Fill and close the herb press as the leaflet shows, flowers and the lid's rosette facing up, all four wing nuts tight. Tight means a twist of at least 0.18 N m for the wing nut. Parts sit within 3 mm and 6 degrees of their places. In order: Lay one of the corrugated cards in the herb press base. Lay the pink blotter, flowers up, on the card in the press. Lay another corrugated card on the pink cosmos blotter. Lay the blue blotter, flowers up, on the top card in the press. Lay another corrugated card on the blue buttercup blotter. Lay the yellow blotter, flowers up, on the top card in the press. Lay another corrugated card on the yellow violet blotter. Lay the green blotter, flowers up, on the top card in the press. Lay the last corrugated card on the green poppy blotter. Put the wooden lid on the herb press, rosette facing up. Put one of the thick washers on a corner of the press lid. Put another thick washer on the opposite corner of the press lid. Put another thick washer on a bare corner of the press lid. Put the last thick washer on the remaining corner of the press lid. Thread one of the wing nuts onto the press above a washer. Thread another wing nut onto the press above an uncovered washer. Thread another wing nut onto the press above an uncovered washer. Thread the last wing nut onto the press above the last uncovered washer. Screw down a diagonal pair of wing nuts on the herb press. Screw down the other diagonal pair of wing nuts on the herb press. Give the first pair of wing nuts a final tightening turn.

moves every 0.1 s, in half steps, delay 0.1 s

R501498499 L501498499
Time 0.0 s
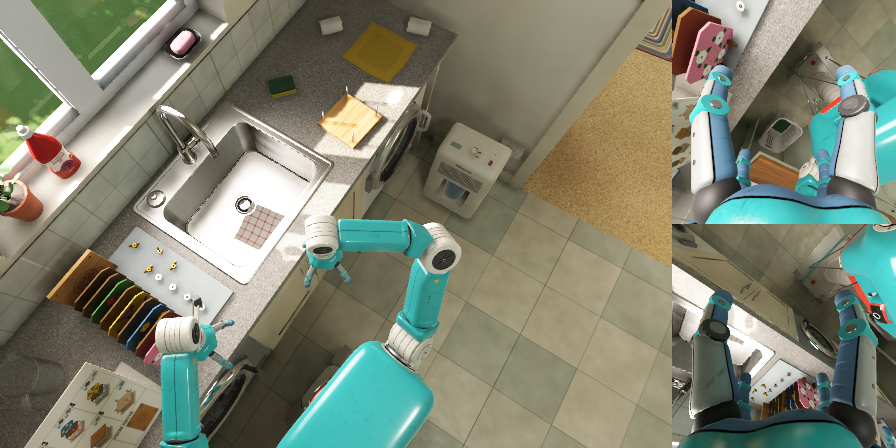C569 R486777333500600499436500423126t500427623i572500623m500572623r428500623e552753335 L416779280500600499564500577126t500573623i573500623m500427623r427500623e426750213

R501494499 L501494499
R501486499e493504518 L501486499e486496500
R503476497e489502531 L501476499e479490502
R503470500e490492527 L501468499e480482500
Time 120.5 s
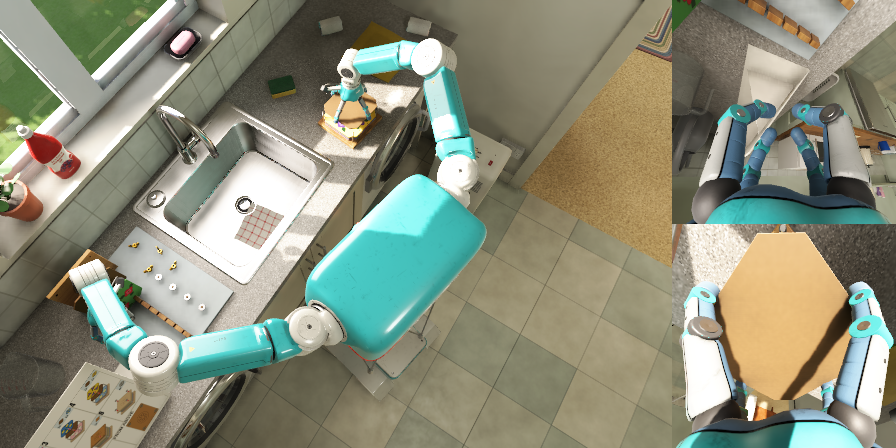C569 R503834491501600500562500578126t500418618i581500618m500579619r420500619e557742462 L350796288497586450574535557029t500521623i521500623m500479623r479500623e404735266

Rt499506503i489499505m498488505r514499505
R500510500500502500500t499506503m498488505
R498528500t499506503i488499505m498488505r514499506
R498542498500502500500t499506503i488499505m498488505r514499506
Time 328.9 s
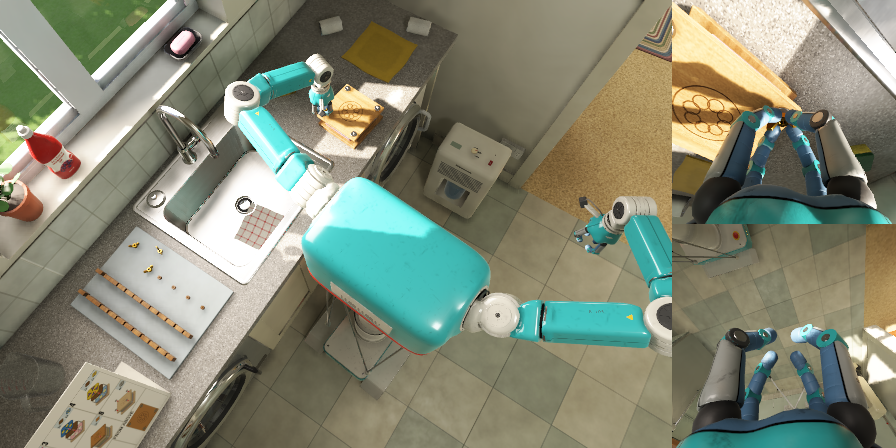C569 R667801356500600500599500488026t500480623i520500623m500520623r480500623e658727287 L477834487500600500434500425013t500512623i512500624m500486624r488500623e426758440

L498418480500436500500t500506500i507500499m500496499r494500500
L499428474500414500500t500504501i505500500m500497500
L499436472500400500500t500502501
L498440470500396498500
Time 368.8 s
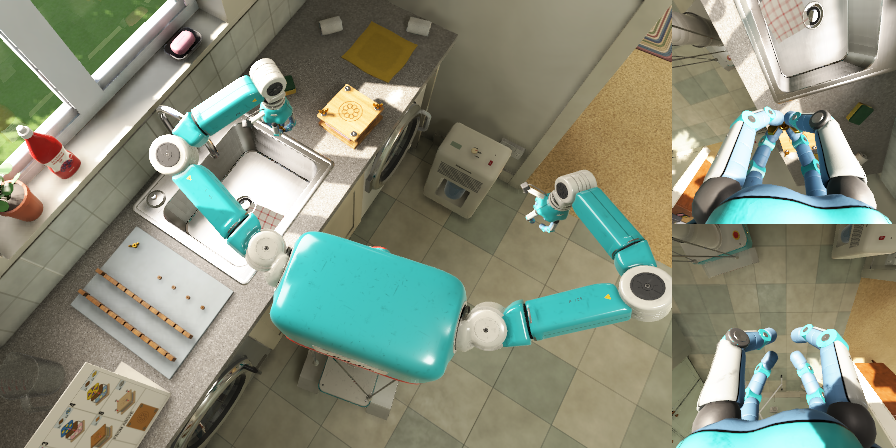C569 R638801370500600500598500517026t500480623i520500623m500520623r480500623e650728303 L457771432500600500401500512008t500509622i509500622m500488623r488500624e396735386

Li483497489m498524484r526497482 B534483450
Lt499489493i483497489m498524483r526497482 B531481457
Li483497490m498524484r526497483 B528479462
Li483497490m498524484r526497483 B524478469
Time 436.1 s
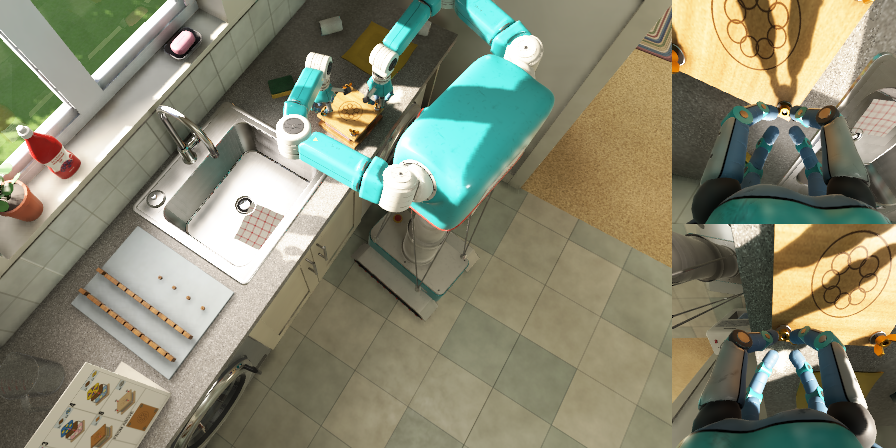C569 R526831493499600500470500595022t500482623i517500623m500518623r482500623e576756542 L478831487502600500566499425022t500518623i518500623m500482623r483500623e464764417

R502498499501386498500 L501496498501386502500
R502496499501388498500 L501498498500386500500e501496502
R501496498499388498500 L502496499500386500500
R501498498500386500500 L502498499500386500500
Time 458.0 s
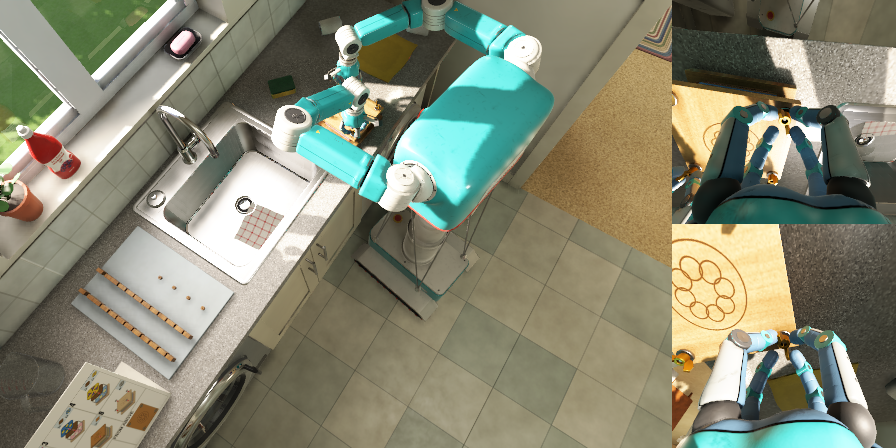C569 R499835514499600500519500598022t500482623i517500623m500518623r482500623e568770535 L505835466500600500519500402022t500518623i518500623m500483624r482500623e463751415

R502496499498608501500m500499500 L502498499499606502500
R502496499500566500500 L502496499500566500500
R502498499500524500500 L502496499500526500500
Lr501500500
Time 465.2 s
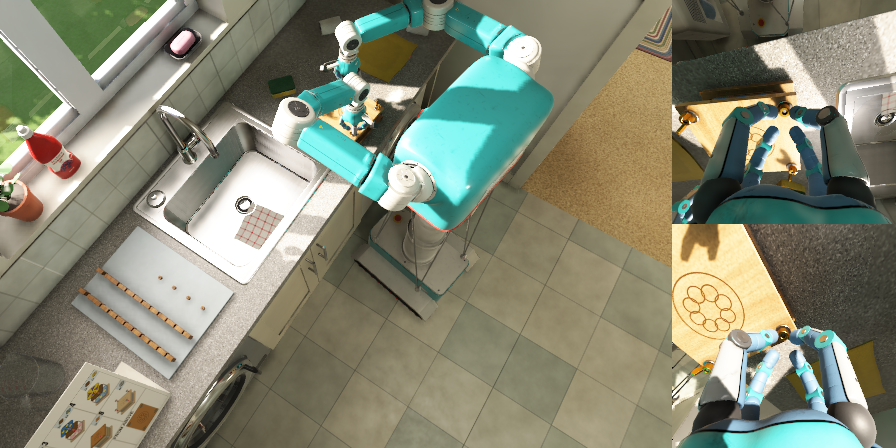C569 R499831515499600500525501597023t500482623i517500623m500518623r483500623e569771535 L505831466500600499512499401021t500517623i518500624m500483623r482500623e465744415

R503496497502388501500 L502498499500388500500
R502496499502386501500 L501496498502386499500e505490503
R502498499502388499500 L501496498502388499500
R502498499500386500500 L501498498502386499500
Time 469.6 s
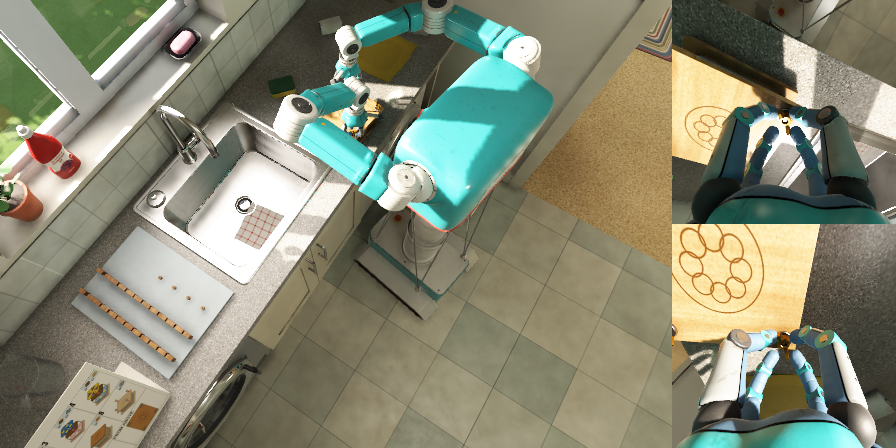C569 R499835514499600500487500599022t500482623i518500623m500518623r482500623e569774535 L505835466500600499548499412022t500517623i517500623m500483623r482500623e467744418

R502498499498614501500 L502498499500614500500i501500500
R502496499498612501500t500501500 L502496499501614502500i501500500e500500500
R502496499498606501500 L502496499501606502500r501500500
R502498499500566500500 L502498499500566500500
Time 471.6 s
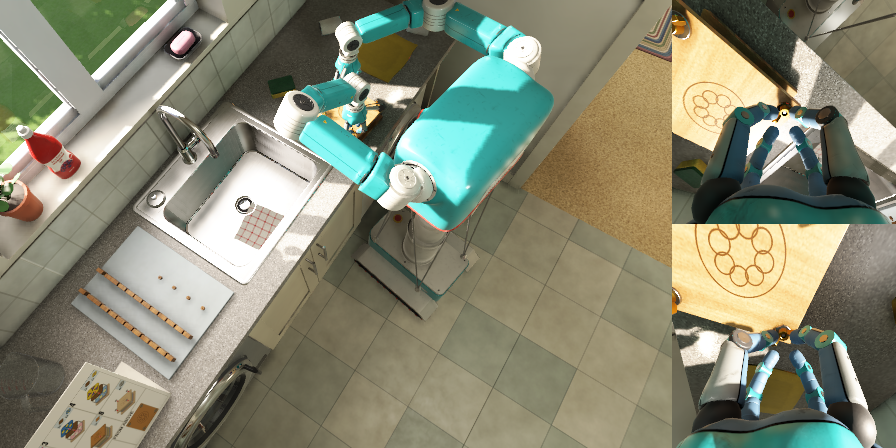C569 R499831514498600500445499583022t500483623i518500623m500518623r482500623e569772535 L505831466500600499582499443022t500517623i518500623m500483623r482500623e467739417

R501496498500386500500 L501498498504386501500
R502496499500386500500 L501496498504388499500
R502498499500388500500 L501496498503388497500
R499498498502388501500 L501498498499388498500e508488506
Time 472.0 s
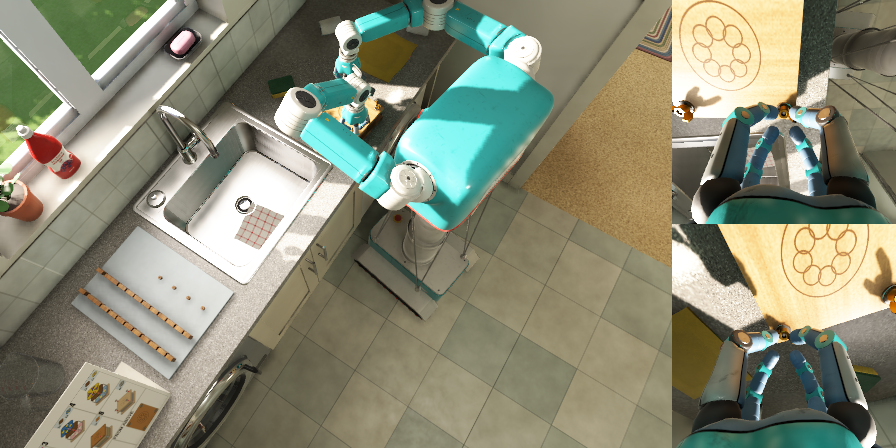C569 R499831514499600498401500514022t500483623i518500623m500518623r482500623e569771535 L505831466500600501597500524022t500517623i518500623m500483623r482500623e469737417

R501498498505388503500 L502498499498388499500
R501496498505386503500e496490499 L502498501498386499500
R502498499504386501500 L502498499499386498500e513486509
R502496499504388499500 L501498498499388498500
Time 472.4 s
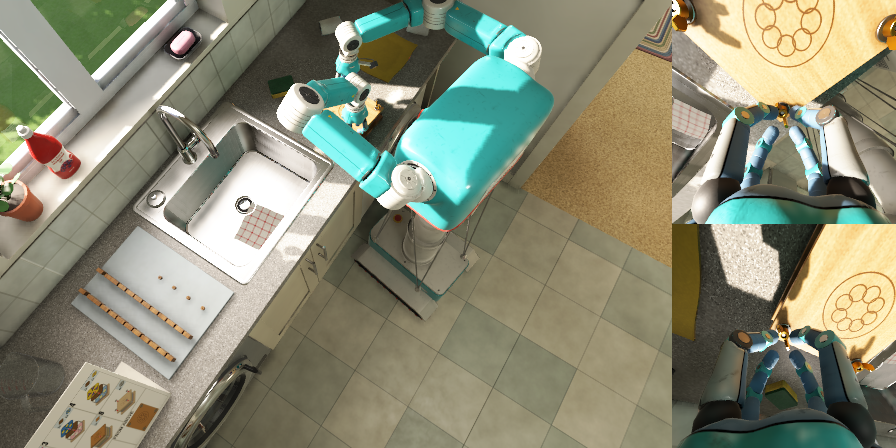C569 R499831514498600500424499435022t500483623i518500623m500518623r482500623e569770535 L505831466500600500547500588022t500517623i517500623m500483623r482500623e470734419

R502496499502386499500 L501496498500386500500
R501496498502388499500 L502498499500388500500
R501498498502388499500 L502496499500388500500e517480510
R501498498502388499500 L501496498500388500500
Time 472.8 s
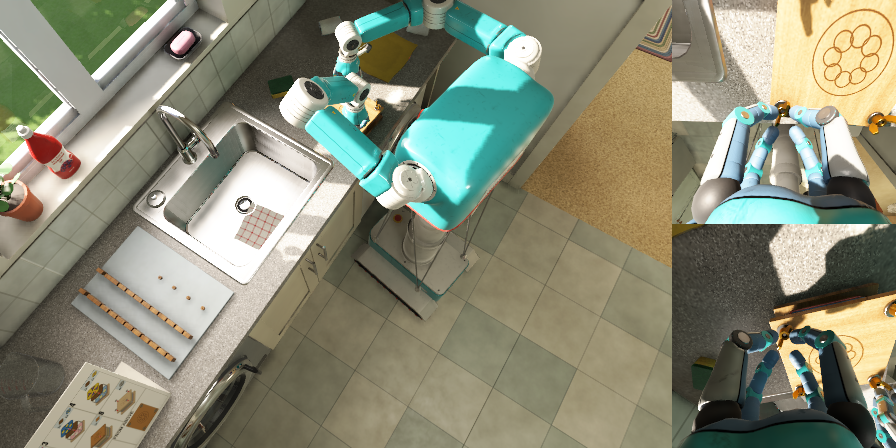C569 R499831514499600500498500400022t500483623i518500623m500518623r482500623e569769535 L505831466500600500465500594022t500517623i517500623m500483623r482500623e473731420

R502498499502386501500e498494501 L502496499500386500500
R502496499502386501500 L504498499499388498500
R502496499502394499500 L502500499500394500500
R501504498502434499500 L501506498500432500500
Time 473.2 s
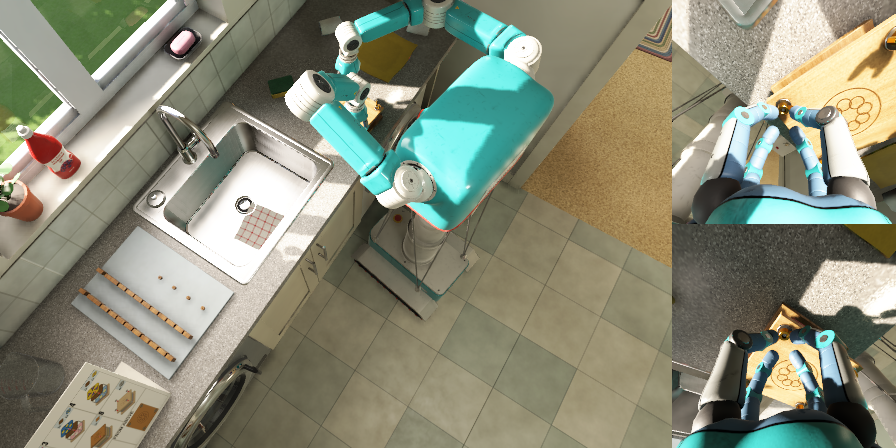C569 R499831514499600500573501432022t500483623i518500623m500518623r482500623e569768535 L505831466500600499407501536022t500517623i517500623m500483623r482500623e477727422

R501512498500476500500 L501512498
R501518498 L501518498e506508513
R500520500500508500500 L502520499500506500500
R502514499500546500500 L502512499500532500500
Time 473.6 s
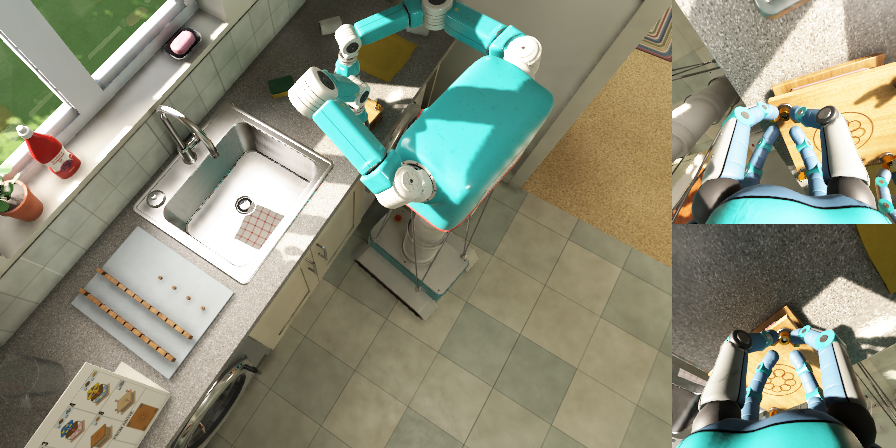C569 R499834514499600500585501447022t500483623i518500623m500518623r482500623e568770535 L505835466500600499402500518022t500517623i517500623m500483623r482500623e479726425

R502504499498584501500 L502502499500562500500
R501496498498602501500e498498501 L500496500501576502500
R502496499500606500500 L500496500502578501500
R502496499500606500500 L502496499500576500500
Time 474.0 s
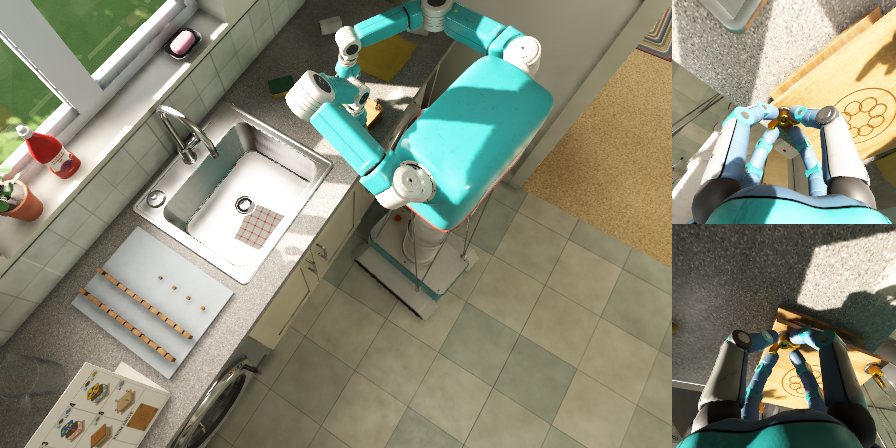C569 R499836514499600500539500408022t500483623i518500623m500518623r482500623e568771535 L505836466500600499419500559022t500518623i517500623m500483623r482500623e477730425

R502496499498608501500 L502498499500578500500
R502496499498608501500 L504498499500578500500
R502496499498608501500e500500500 L504496499500578500500e493508498
R501498498498608501500i499500501r501500501 L504496499500578500500t500501500
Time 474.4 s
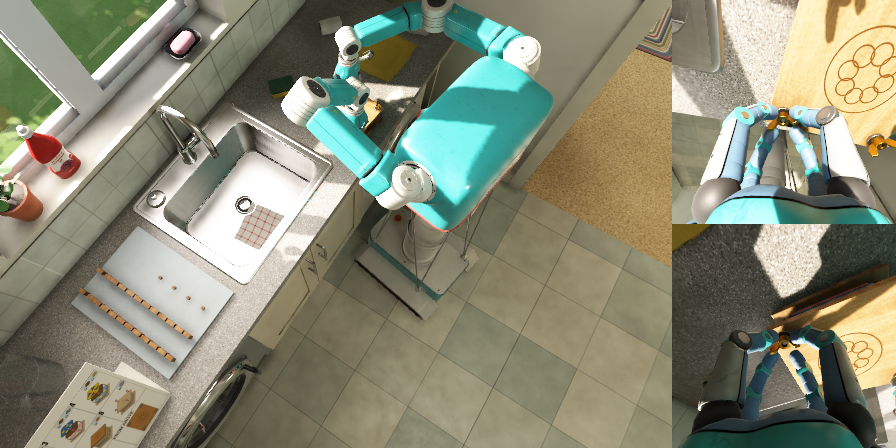C569 R499836514499600500461500408022t500483623i518500623m500518623r482500623e569772535 L505836466500600499465501594022t500518623i517500623m500483623r482500623e474733423

R501496498498600501500 L504498499500572500500
R501496498498562501500 L504498499500546500500
R502498499500524500500
Ri499500499r501500499 Lt500499499
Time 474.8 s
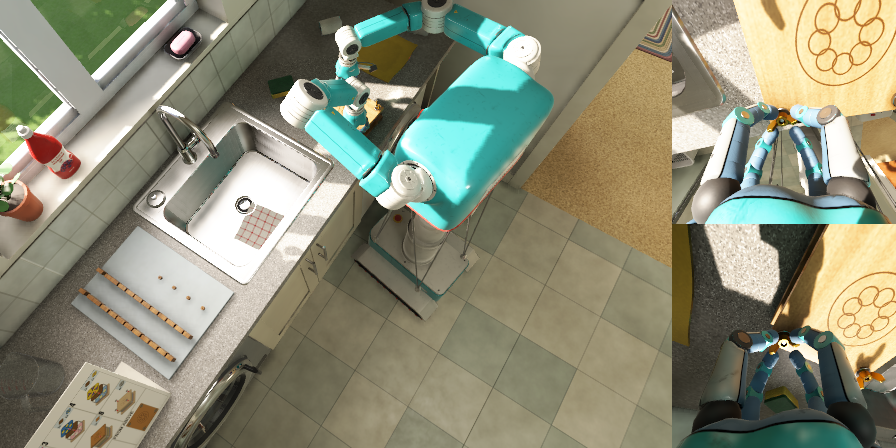C569 R499836514499600500417499444022t500483623i518500624m500518623r482500624e569773535 L505836466500600499507501600024t500519624i517500623m500482623r482500623e473734422

Lm500501500
R501494498 L501494498t500498499
R501478498i498500499 L501478498t500497499
R501464498501492502500 L501464498500494500500
R501472498501456502500 L501472498502458499500
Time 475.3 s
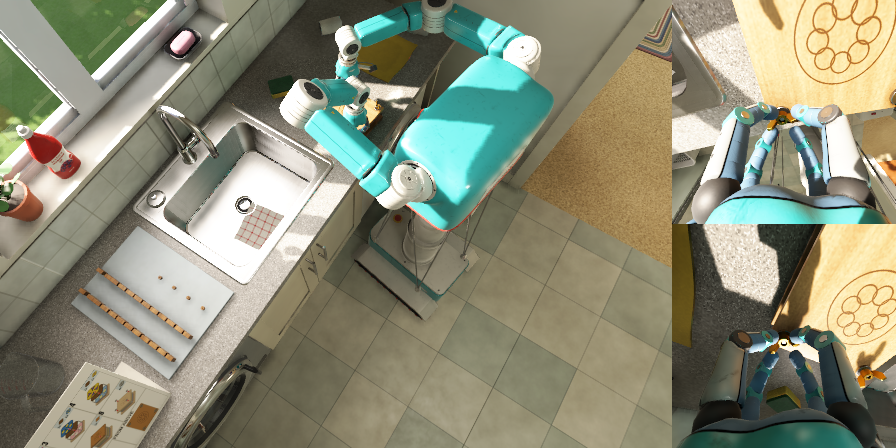C569 R499834514499600500416499445022t500483623i518500624m500518623r482500624e569772535 L505834466500600499507501600025t500520623i517500623m500481623r482500623e473734421

R501488498502418499500i500500499 L501490498502418499500t500499500e513478502
R500496500502402499500i501500500 L502498499500400500500t500500501
R502498499502398499500e496492499 L502498499500398500500t500501501
R504498499502396499500 L501498498500396500500
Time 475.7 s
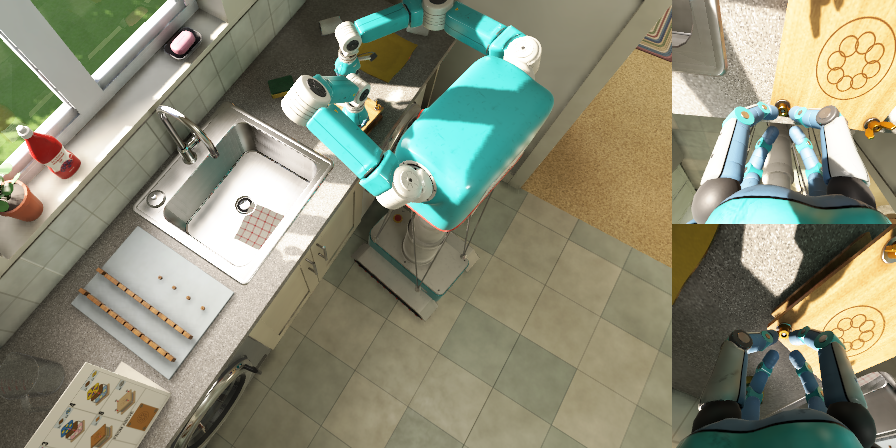C569 R499831514499600500453499412022t500483623i517500622m500518623r483500623e569770535 L505831466500600500458500591021t500517623i517500623m500482623r482500623e475729421

R501496498502398499500 L503498497500398500500
R501498498502396499500 L502496499500398500500
R502498499502396499500 L500496500500396500500e525476514
R502498499502396499500 L502498499501396498500
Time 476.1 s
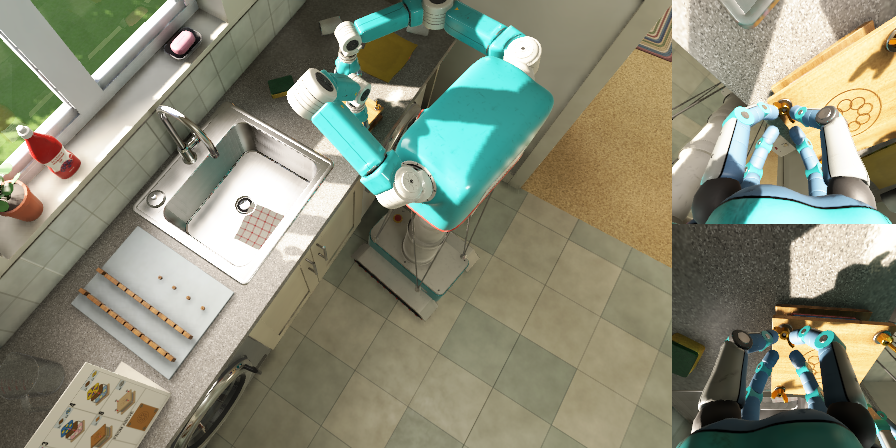C569 R499831514499600500528500404022t500483623i517500623m500518623r483500623e568769535 L505831466500600500407500536022t500518623i517500623m500482623r482500623e479725423

R501498498502404501500 L504500499501404498500
R501506498501438502500 L501506498500440500500
R502512499500478500500 L501512498500478500500
R502518499 L502516499500496500500
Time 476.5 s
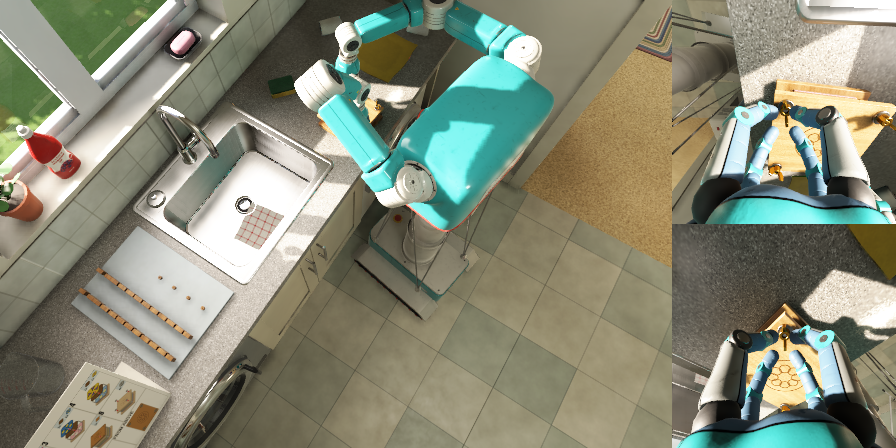C569 R499832514499600500580501440022t500483623i517500623m500518623r483500623e569770535 L505832466500600500404500473022t500518623i517500623m500482623r482500623e484721426

R499520498 L500520500500506500500
R500518500 L500518500500542500500
R502512499 L501514498501572502500
Re502498501 L501506498501554502500
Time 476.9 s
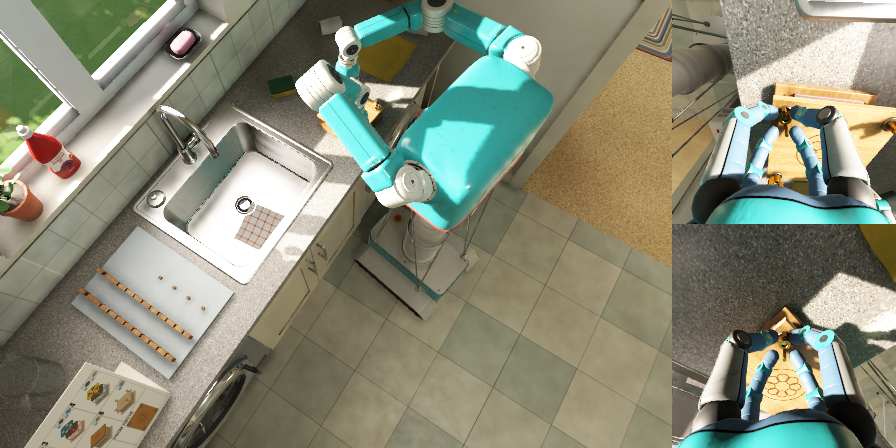C569 R499836514499600500581501441022t500483623i517500623m500518623r483500623e568772534 L505836466500600500401500483022t500518623i517500623m500482623r482500623e483725428

R501500498
L502496499500504500500
Lr502500500
hold
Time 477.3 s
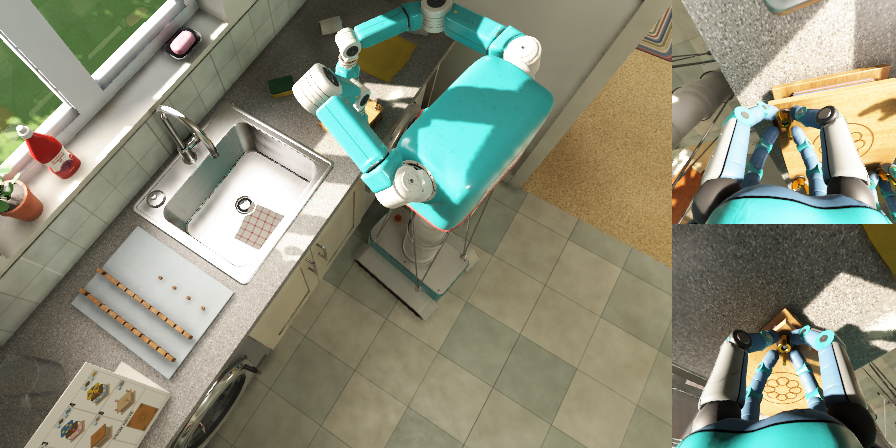C569 R499837514499600500581501441022t500483623i517500623m500518623r483500623e568772534 L505837466500600500400500508022t500518623i518500623m500482623r481500624e481727427

R502496499t500505500i497500500m500496500r504500500 Lt500495500i495500500m500504500r501500500
Ri496500500m500495500r505500500 Li494500500m500505500
Rt500505500m500495500r505500500 L499498498t500494500m500505500
R502496499500504500500t500506500i496500500m500495500r505500500 L499498498500504500500t500499500i493500499m500506500
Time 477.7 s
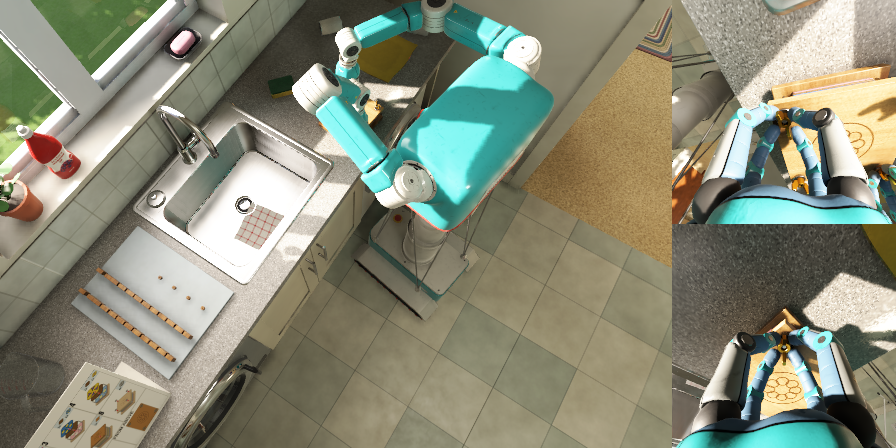C569 R499837514499600500581501441015t500487623i515500623m500515623r486500623e568772534 L505837466500600500400500508016t500515624i516500624m500485623r481500624e481727427

R502498499500510500500t500502500i496500500m500495500r505500500 L500498500500510500500t500500499i492500499m500506500r501500499
R502498499500518500500t500500499i496500500r502500499 L500498500500516500500i491500498m500506499
R502498499500526500500t500504498i499500499m500497498r503500498 L500498500500524500500i490500498m500506499
R502498499500540500500t500513494i487500493m500486492r514500492 L500498500500536500500i489500497m500501499
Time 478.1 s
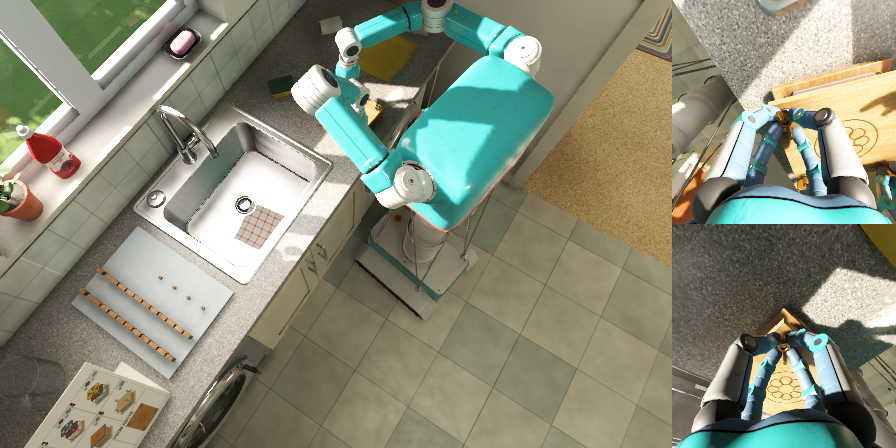C569 R499837514499600500575501433012t500487624i513500624m500512624r488500624e568772535 L505837466500600500401500517012t500515624i514500626m500490624r480500624e481727427

R500498500498554501500t500520488i477500484m500476483r525500483 L498498501501546502500t500498499i493500497m500502499r504500499
R501498498498562501500t500524484i471500479m500469477r531500477 L499498502501550502500t500489495i483500490m500513492r516500493
R501498498498562501500m500470477e496496499 L497498503502548499500t500481489i472500480m500524483r527500485
R501496498500562500500t500521487i476500483m500473481r527500481 L499498502502548499500t500476484i467500474m500529476r532500478
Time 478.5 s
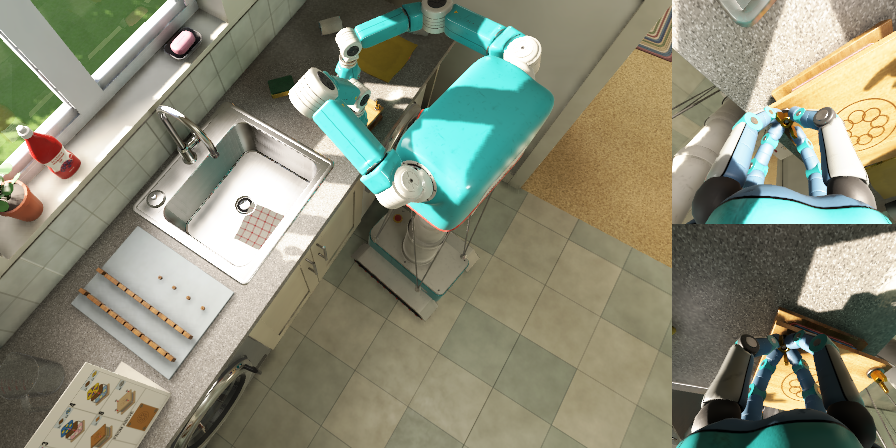C569 R499837514499600500542500409008t500489623i511500622m500511623r490500623e569773535 L505837466500600499412500548010t500515623i511500625m500492623r481500624e479729426

R501496498500562500500t500523485i473500480m500471478r529500478 L499498504502550501500t500477485i468500475m500529477
R501496498498562501500 L499496504502550501500i469500476
R501496496498564501500 L501496504502552499500t500478486r530500479
R501496496498562501500 L501496504502552499500
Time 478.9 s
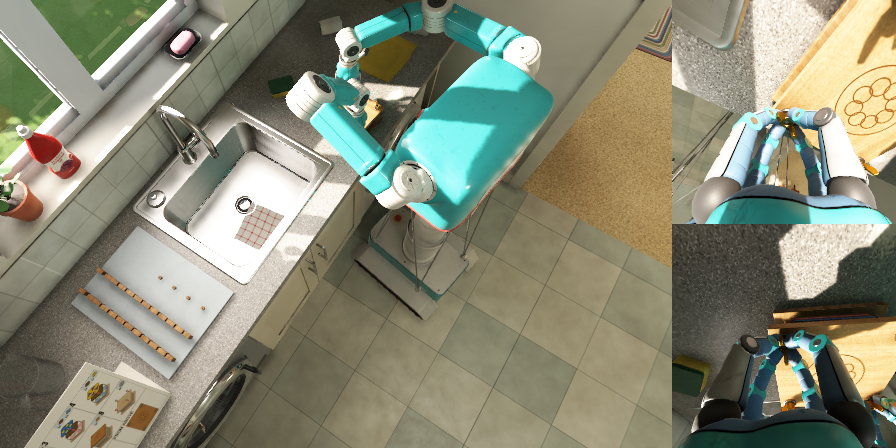C569 R499837515499600500497500400008t500490623i511500622m500511623r490500623e569773535 L505838465499600498434501575008t500515623i510500624m500493622r483500623e477731425

R499496496498562501500 L504496505504550499500
R500496494498562501500 L504496505504550499500
R500496494498560501500 L504496505503550497500
R500496494498544501500 L504496505503538497500e495502495
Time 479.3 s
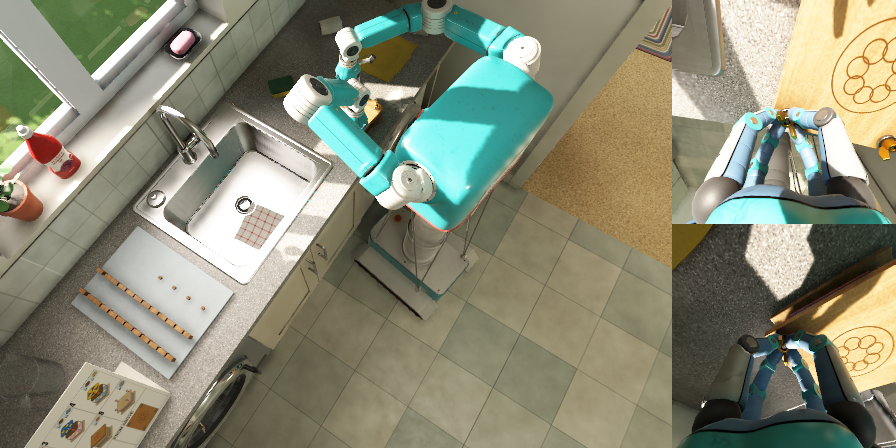C569 R499837515499600501452500412008t500489623i510500622m500511623r490500623e569774535 L505838465499600498466501594008t500515623i510500624m500493622r483500623e475733424

R500496494498528501500 L503496503504526499500
R500496494498522501500 L504496505504520499500
R500496494498522501500 L504496505501518498500i469501476m499527478r530501479
R500496492498520501500 L504496505501518498500t500477485i470501476m499527478r530501479
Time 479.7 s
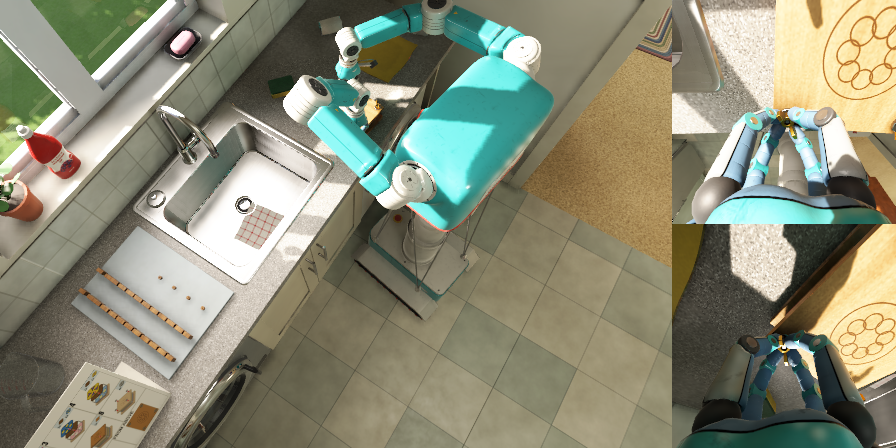C569 R499837515500600500433500426008t500489623i510500622m500511623r490500623e569774535 L505838465499600499483501599009t500515623i510500624m500493622r482500623e475733424

R500496492498518501500e498494499 L505496505503518497500i470501477m499527478r530501479
R500496492499514502500 L505496505503516497500i470501477m499527478r530501479
R500496492499510502500 L505496505501514498500i470501477m499527478r530501479
R500496492498506501500 L504496505501512498500i470502477m499527479r530502479
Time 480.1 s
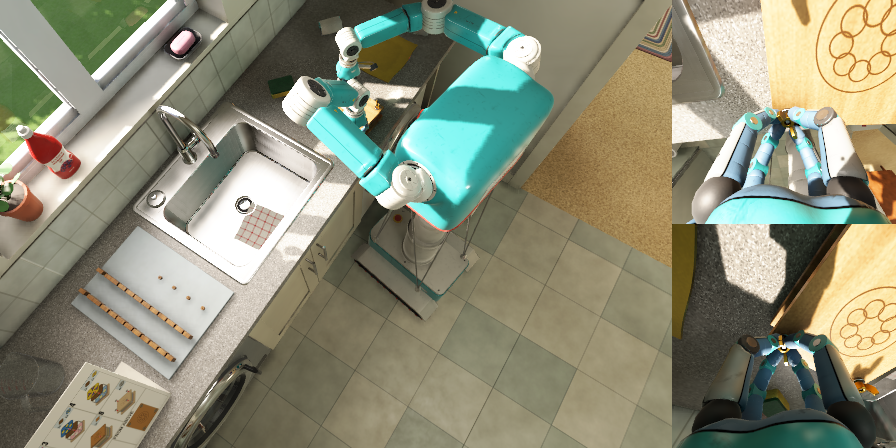C569 R499837515499600500424500435008t500489623i510500622m500511623r490500623e569774535 L505838465499600499494501600009t500515623i510500624m500493622r482500623e474733423

R500496492498506501500 L504496505501512498500i470502477m499527479r530502479
R500496492500506500500 L503496503501512498500i470502477m499527479r530502479
R500496492498508501500 L504496505501512498500i470502477m499527479r530502479
R500496492498514501500 L504496505503518497500i470502477m499527479r530502479
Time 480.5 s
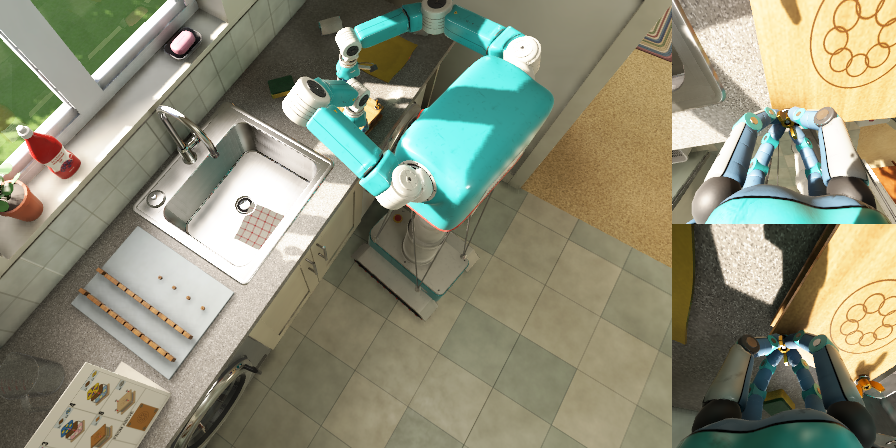C569 R499837515500600501420500440008t500489623i510500622m500511623r490500623e569774535 L505838465499600499501501600009t500515623i510500624m500494622r482500623e474734423

R500496492498518501500 L503496503503526497500i470502477m499527479r530502479
R500496492499520502500t500523484i474499480r529499478 L505496505501530498500i470502478m499527479r531502479
R500496492499522502500 L505496505501528498500i470502478m499526479r531502479
R500496492498522501500 L505496505504528499500i470503478m499526479r530503479
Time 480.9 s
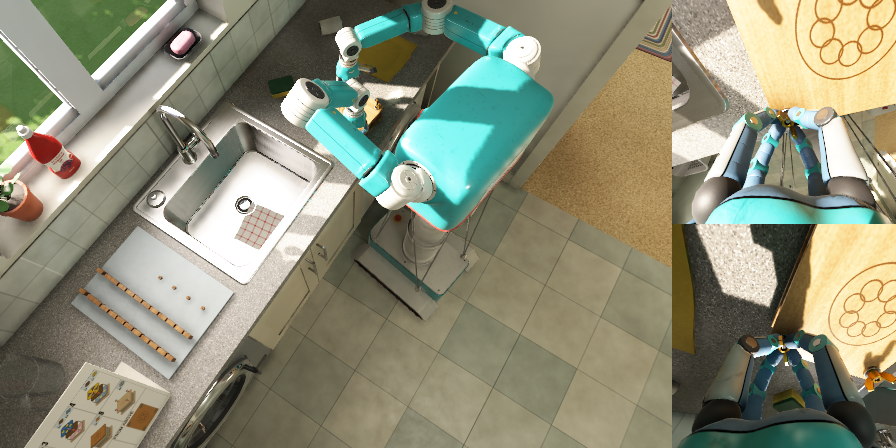C569 R499837515499600500412499452008t500490623i510500622m500511623r490500623e569774535 L505838465499600499518501598009t500516623i510500624m500494622r482500623e473735423

R500496492496522499500i474499481m499471478r529499479 L505496503504530499500i470503478m498526479r531503478
R500496492496522501500 L503496503504530499500i471503478m498526479r531503478
R500496492496524501500 L503496503501530498500t500476485i471503478m498526479r531503478
R500496492496524501500i474499480m499471477r529499478 L505496503501530498500i471503478m498526479r531503478
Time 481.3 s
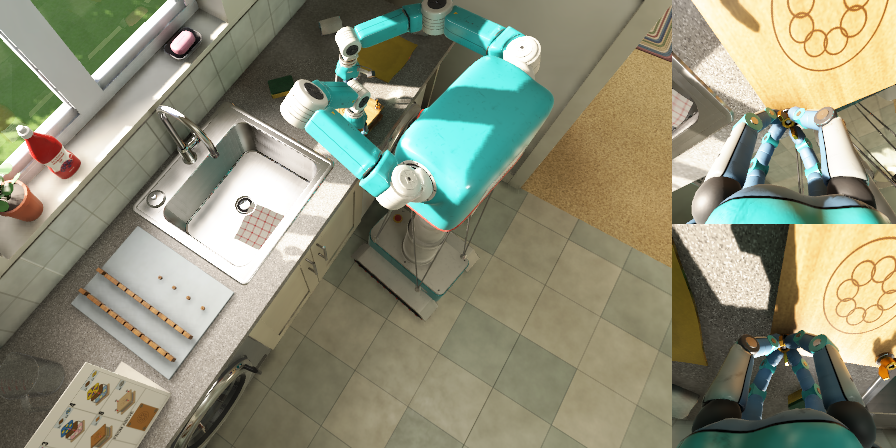C569 R499837515499600499405499468008t500490623i510500622m500511623r490500623e569775535 L505838466499600501538500593009t500516623i510500624m500494622r482500623e473735422

R500496492496522499500i474499480m499471477r529499478 L505496503504530499500i471503478m498526480r531503478
R500496492496522499500i474499480m499471477r529499478 L505496503504530499500i471503478m498525480r531503478
R500496492498520501500i474499481m499471478r529499479 L505496503502528499500i471504479m498524481r531504478
R502496493498516501500i474499481m499471478r529499479 L502496501502522499500i471504478m498525480r531504477
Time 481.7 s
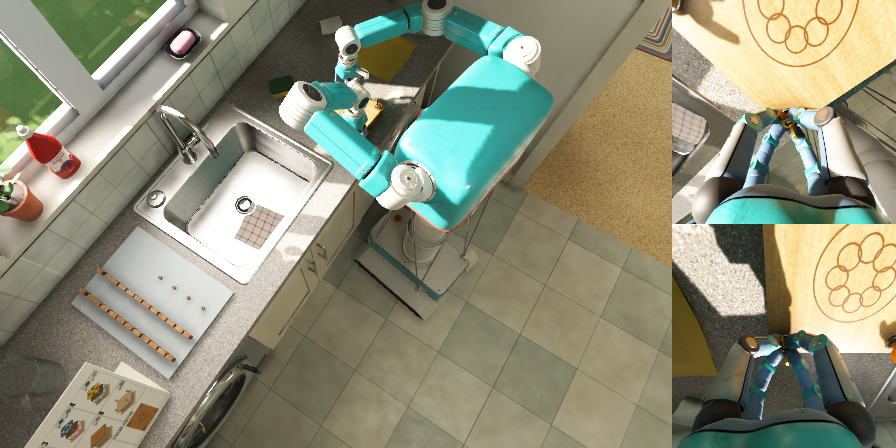C569 R499838515500600497401500486008t500490623i510500622m500511623r490500623e569776534 L505838466499600502556499583008t500515623i509500624m500494622r482500623e472736422

R500496494498510501500i474499481m499471478r529499479 L502496501501514498500i472504479m498525480r531504477e502498501
R500496494498508501500i474499480m499470477r529499478 L504496501501510498500i473504480m498524481r531504477
R500496494498508501500i474499481m499471478r529499479 L505494503500510500500i473504480m498524481r531504478
R500496494498508501500i474499481m499470478r529499479 L504496501500510500500t499475484i474504481m498523482r527504481
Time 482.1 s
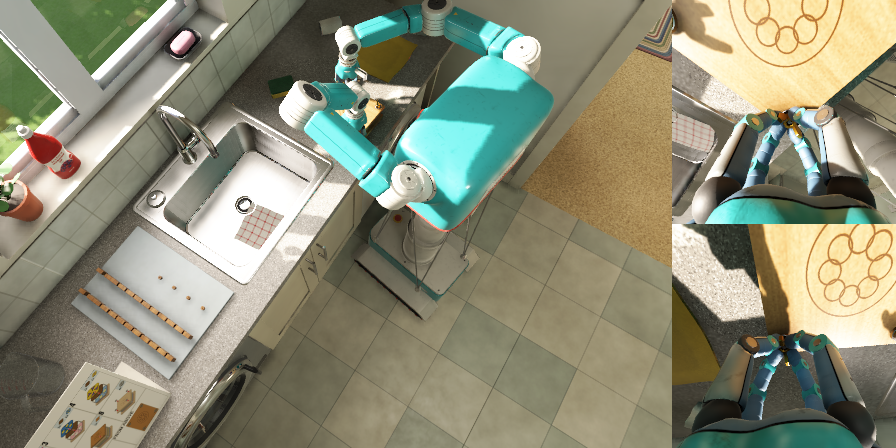C569 R499838515500600497400500494008t500490623i510500622m500511623r490500623e569776535 L505838466499600503564498577008t500516623i508500623m500495622r485500622e472735421

R500496494498508501500i474499481m499471478r529499479 L502496501502512499500i474504481m498523482r527504481
R500496494498514501500i474499480m499470477r529499478 L504496501502518499500t500476486i470500475m500525479
R500496494496520501500i474499480m499470477r529499478 L504496501502524501500
R501496496496522499500i474498481m499470477r529499479 L504496501502528501500
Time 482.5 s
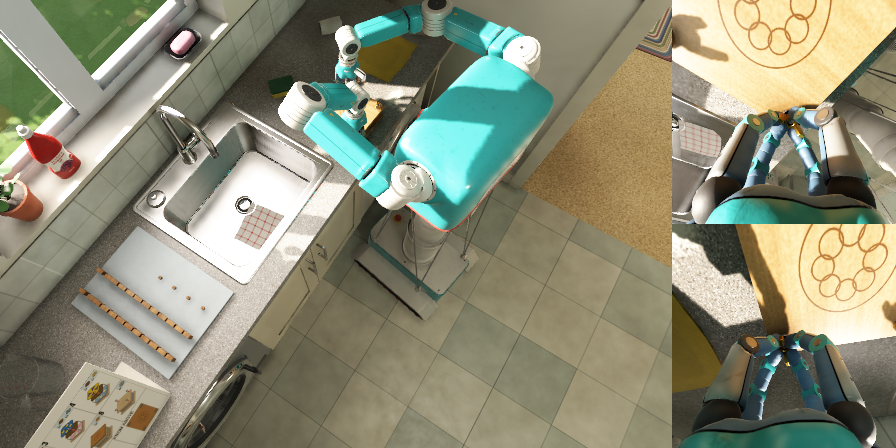C569 R499838515500600496400500503008t500490623i510500622m500511623r490500623e569776535 L505838466500600504572497570006t500516624i507500623m500497621r485500622e471735421

R501496496498524499500i474498481m499470477r529498479 L504496501501530502500
R501496496500524500500i474498481m499470477r529498479e498494501 L504496499501528502500
R501496496498524501500i474498481m499471477r529498479 L504496499501528502500t500476485i475500478
R499496496498524501500i474498481m499470477r529498479 L504496499501530504500
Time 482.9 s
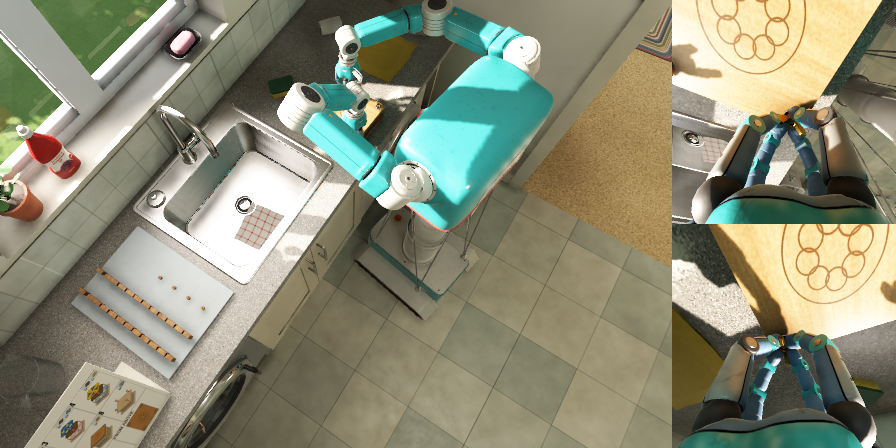C569 R499838514500600495402501520008t500490623i511500622m500511623r490500623e569776535 L505838466500600505584497554006t500517624i503500621m500497620r484500622e471736420

R499496498500522500500i474498481m499471477r529498479 L504496499499528504500
R499496498500518500500i474498481m499471477r529498479 L504496499499522502500
R499496498500512500500i474498481m499471477r528498479 L503496497499516502500
R499496498500510500500i474498481m499471478r528498479 L505496496499514502500
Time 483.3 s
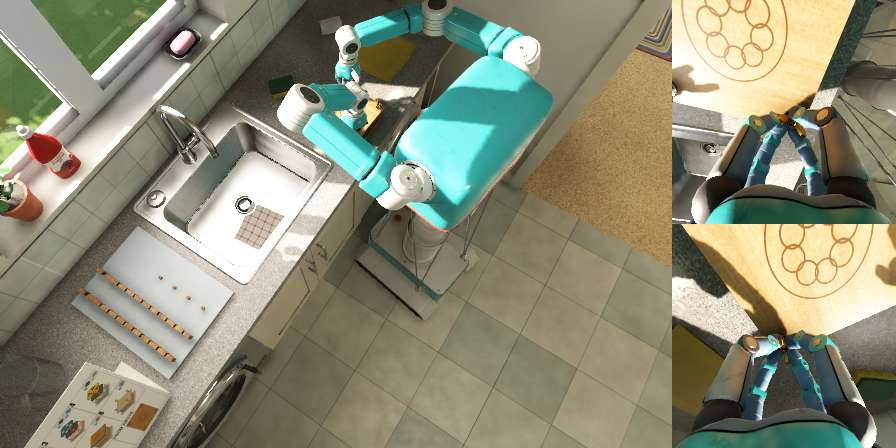C569 R499838514500600495406502534008t500490623i511500622m500511623r490500623e569776535 L505837466500600505592498540006t500517624i503500621m500497620r484500623e470736420

R499494498501508502500i474498481m498471478r528498479 L505496496499514502500
R500496500501508502500i474498481m498471478r528498479 L506496498499512502500
R498496501501510502500i474498481m498471478r528498479 L506496498499512502500
R498496501502510499500i474498481m498471478r528498479 L506496498499514502500
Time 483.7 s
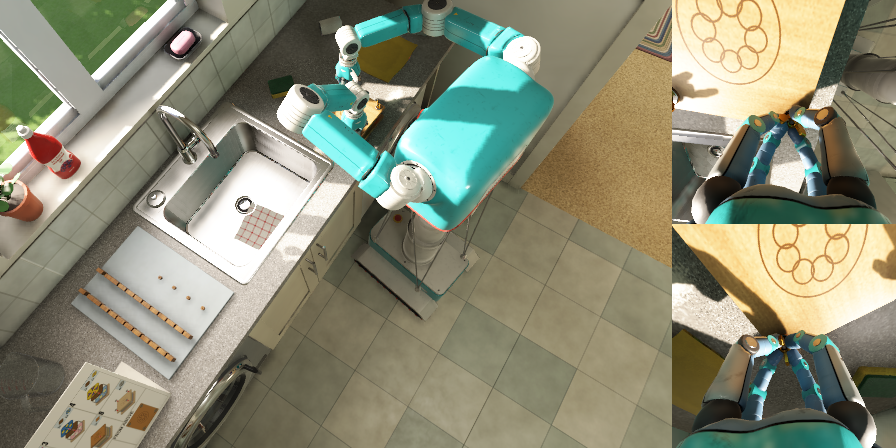C569 R499838514500600495408502539008t500490623i511500622m500511623r490500623e569776535 L504837466500600505594498533007t500517624i504500621m500497620r485500622e470737420

R500496500502510499500i474498481m498471478r528498479 L504496499499512502500
R500496500501510502500i474498481m498471478r528498479 L504496499499512502500r528500480
R500496500501508502500i474498481m498471478r528498479 L506496498499512502500
R500496500501508502500i474498481m498471478r528498479 L506498498499512502500
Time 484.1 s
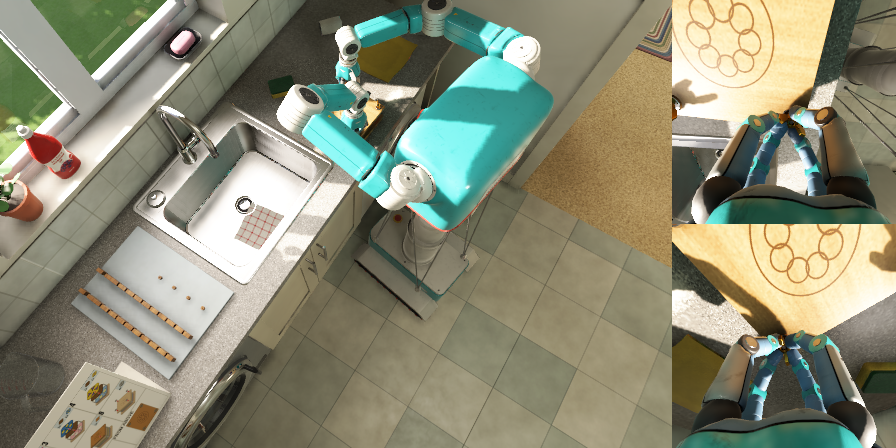C569 R499838514500600496411502545008t500490623i511500622m500511623r490500622e569776535 L504837466500600504596499526007t500517624i504500621m500497621r485500622e470737420

R498496501500510500500i474498481m498471478r528498479 L505498496499514502500
R498496501502516499500t499523484i474498481m498471478r528498479 L505496496499520502500
R498494501502520501500t499523484i474498481m498471478r528498479 L503498497499526502500
R500494500502518501500t499523484i474498481m498471478r528498479 L503498497499522502500r526500482
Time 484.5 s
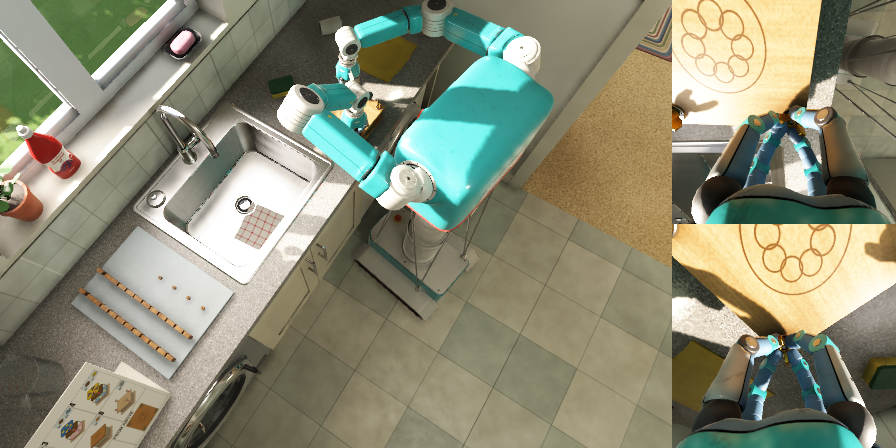C569 R499838514500600497415502552008t500490623i511500622m500511623r490500623e569776534 L505837466500600503599499516007t500517624i504500621m500497621r488500621e470737420

R499496502502514501500t499523484i474498481m498471478r528498479 L503498497499516502500r523500484
R499496502502510501500t499523484i474498481m498471478r528498479 L505498496499512502500
R499494502501510502500t499523484i474498481m498471478r528498479 L505498496498512501500
R499496502501510502500t499523484i474498481m498471478r528498479 L505498496498512501500
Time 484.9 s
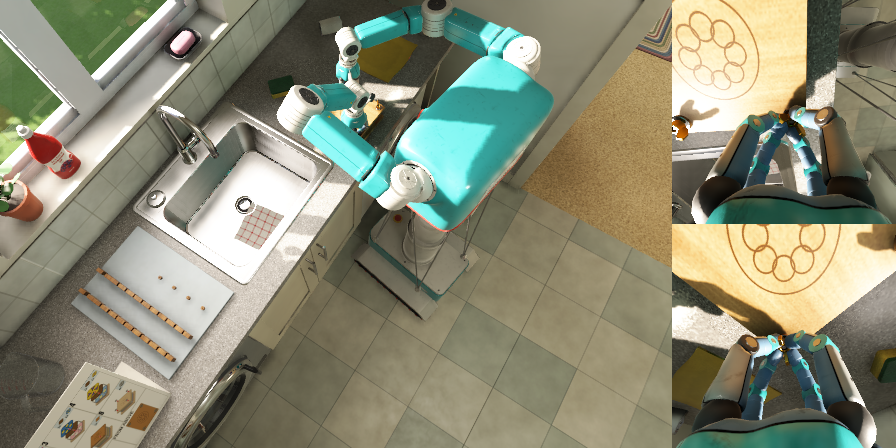C569 R499838514500600498419501559008t500490623i510500622m500511623r490500623e569777534 L505837467500600503600500506007t500517624i504500621m500497621r488500621e470738420

R499496502502510501500t499523484i474498481m498471478r528498479 L505498496499512502500
R498494501502516501500t499523484i474498481m498471478r528498479 L505498496497520503500e507494509
R498496501502522501500t499523484i474498481m498471478r528498479 L505498495497526503500t500475484i475500479r522501485
R499496502502524501500t499523484i474498481m498471478r528498479 L505498495499530502500
